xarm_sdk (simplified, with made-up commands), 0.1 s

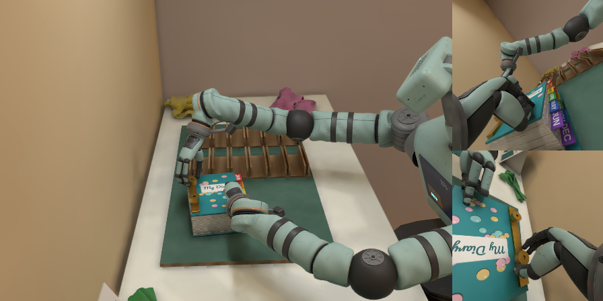R 731 -227 97, 0 0 -100, 70 71 0, 31, tips 13 17 104, 20 62 105, 5 61 105. L 633 -113 82, -2 -63 -77, -26 75 -61, 0, tips 18 -37 68, 14 -43 105, 5 -36 62. Base. Camera 777 1057 800, -10 -89 -44, -99 12 -3
right.set_servo_cartesian([730.9, -226.6, 97.1, -180.0, -0.1, 135.5])
right.set_gripper_position(327)
right.move_thumb(13.4, 17.4, 103.9)
right.move_index(20.1, 61.6, 105.0)
right.move_middle(5.0, 60.5, 104.8)
left.set_servo_cartesian([633.5, -112.8, 81.7, -141.9, -10.6, -168.8])
left.set_gripper_position(0)
left.move_thumb(17.9, -37.3, 67.9)
left.move_index(14.0, -42.9, 105.3)
left.move_middle(5.0, -36.3, 62.3)
base.move(0.0, 0.0, 0.0)

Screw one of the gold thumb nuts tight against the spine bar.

right.set_servo_cartesian([731.6, -227.5, 96.2, -179.9, -0.2, 135.5])
right.set_gripper_position(330)
right.move_thumb(13.5, 17.4, 104.0)
right.move_index(19.9, 60.8, 105.0)
right.move_middle(5.2, 61.2, 104.8)
left.set_servo_cartesian([633.7, -113.7, 74.6, -142.3, -10.7, -168.7])
left.move_thumb(18.6, -36.6, 68.0)
left.move_index(14.0, -39.8, 103.3)
left.move_middle(5.0, -36.2, 62.2)
base.move(0.0, 0.1, 0.0)
